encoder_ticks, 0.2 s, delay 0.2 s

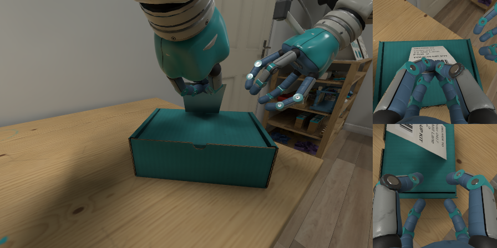R joints 64 54 -50 100 -77 64 -82, 490 -112 133, 4 67 -74, 69 -55 -47, 45, tips 0 -30 123, 29 0 123, 0 29 123, -29 0 123. L joints 87 30 -75 126 -145 97 60, 441 2 160, 76 -18 -62, 34 -70 63, 0, tips 0 5 124, 7 0 123, 0 -8 122, -7 0 124. Torso joints 363. Base. Head 5 24. Camera 170 7 207, 91 7 -41, 8 -100 0
2771,2660,1480,3183,1172,2780,1117,45,0,-30,123,29,0,123,0,29,123,-29,0,123,3040,2385,1189,3479,398,3148,2734,0,0,5,124,7,0,123,0,-8,122,-7,0,124,363,0,0,2048,2101,2322

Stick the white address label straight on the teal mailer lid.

2809,2575,1437,3165,1108,2750,1192,45,0,-30,123,29,0,124,0,29,124,-30,0,123,3020,2380,1161,3492,401,3132,2769,0,0,-8,116,-7,0,115,-1,-2,119,5,2,118,363,0,0,2048,2101,2322
